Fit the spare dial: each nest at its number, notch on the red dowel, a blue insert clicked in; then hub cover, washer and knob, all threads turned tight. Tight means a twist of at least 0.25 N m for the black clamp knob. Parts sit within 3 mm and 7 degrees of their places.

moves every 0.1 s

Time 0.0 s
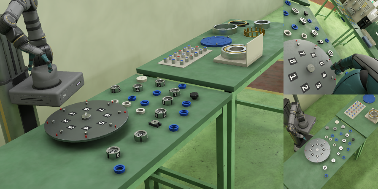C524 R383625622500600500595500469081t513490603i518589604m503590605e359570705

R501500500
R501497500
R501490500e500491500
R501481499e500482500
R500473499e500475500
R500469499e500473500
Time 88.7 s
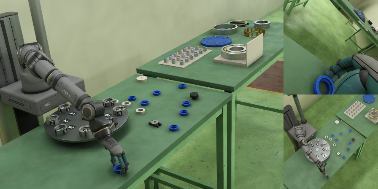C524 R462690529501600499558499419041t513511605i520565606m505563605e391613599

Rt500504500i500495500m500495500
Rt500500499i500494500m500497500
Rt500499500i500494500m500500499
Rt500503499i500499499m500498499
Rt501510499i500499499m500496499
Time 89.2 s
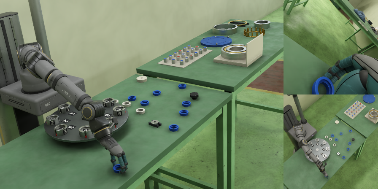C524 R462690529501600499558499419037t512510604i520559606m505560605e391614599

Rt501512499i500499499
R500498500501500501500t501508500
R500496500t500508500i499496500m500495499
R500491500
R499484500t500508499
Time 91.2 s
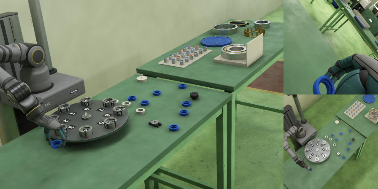C524 R409667540500600500591500458034t512513604i520560605m505560605e334599605

hold
hold
R500500500 B500501500
B500507500
B501518500
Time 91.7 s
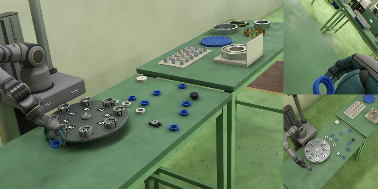C524 R409667541500600500591500458034t512513604i520560605m505560605e334599606

R501499501500500500500 B501531500
B502542499
B502552499
Rt501511499 B502559499
B502564499
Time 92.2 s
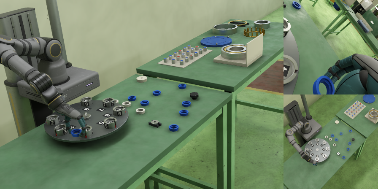C524 R426667561500600500591500458034t513513604i520560605m505560605e349599623

B502565499
B503564500
R501500500 B503560500
B502553499
B501544499
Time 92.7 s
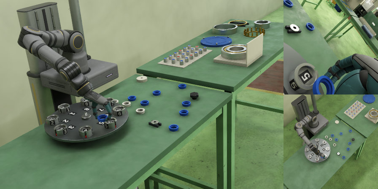C524 R447667585500600500591500458034t513513604i520560605m505560605e371599648

B501533499
B501520500
hold
hold
hold
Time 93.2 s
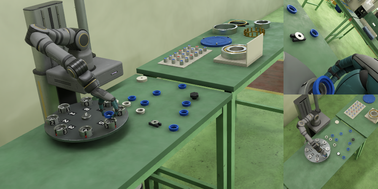C524 R452667589500600500591500458034t513513604i520560605m505560605e377599655

hold
hold
hold
R500501500
R501506499498500498500
R501511498497500496500
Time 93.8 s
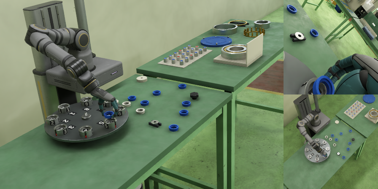C524 R452667589500600499591499458034t513513604i520560605m505560605e377599655

R501512498
R501509499
R501506499
R501505500
hold
